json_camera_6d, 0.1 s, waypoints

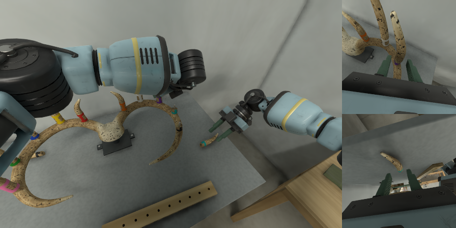R 192 89 594, -68 68 27, 41 66 -63, 41. L -40 -85 531, -43 14 89, 78 -45 44, 41. Base. Head 0 46. Camera 538, 0 -70 -72
{"right": {"position": [0.192, 0.089, 0.594], "rotation": [0.607, 0.324, 0.726, 0.406, 0.659, -0.633], "gripper": 0.041}, "left": {"position": [-0.040, -0.085, 0.531], "rotation": [-0.463, -0.882, -0.086, 0.776, -0.450, 0.442], "gripper": 0.041}, "base": [0.000, 0.000, 0.000], "head": [-0.002, 0.798]}

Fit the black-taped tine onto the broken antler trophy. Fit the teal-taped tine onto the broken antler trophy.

{"right": {"position": [0.192, 0.089, 0.594], "rotation": [0.607, 0.324, 0.726, 0.406, 0.659, -0.633], "gripper": 0.042}, "left": {"position": [-0.033, -0.090, 0.482], "rotation": [-0.550, -0.834, -0.046, 0.742, -0.513, 0.432], "gripper": 0.041}, "base": [0.000, 0.000, 0.000], "head": [-0.009, 0.793]}
